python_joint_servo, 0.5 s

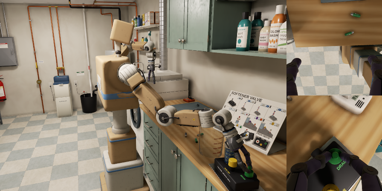R joints 32 31 36 61 10 -71 91, 414 -755 96, 29 -45 -84, -84 -55 0, 15, tips 0 -13 146, 0 19 147. L joints 132 48 -122 106 -84 26 -129, 367 368 275, 0 0 -100, 0 -100 0, 126, tips 0 75 146, 0 -74 147. Torso joints 618. Base. Camera -240 -1400 642, 28 93 -26, 96 -29 -2
right.servo_j([0.551, 0.549, 0.637, 1.060, 0.170, -1.244, 1.589])
right.gripper.move(0.015)
right.move_thumb(0.000, -0.013, 0.146)
right.move_index(0.000, 0.019, 0.147)
left.servo_j([2.305, 0.844, -2.129, 1.849, -1.466, 0.448, -2.247])
left.gripper.move(0.126)
left.move_thumb(0.000, 0.075, 0.146)
left.move_index(0.000, -0.074, 0.147)
torso.move(0.618)
base.move(0.000, 0.000, 0.000)

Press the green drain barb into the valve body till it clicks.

right.servo_j([0.549, 0.548, 0.642, 1.073, 0.169, -1.250, 1.586])
right.gripper.move(0.043)
right.move_thumb(0.000, -0.036, 0.146)
right.move_index(0.000, 0.035, 0.147)
left.servo_j([2.308, 0.850, -2.128, 1.856, -1.466, 0.446, -2.245])
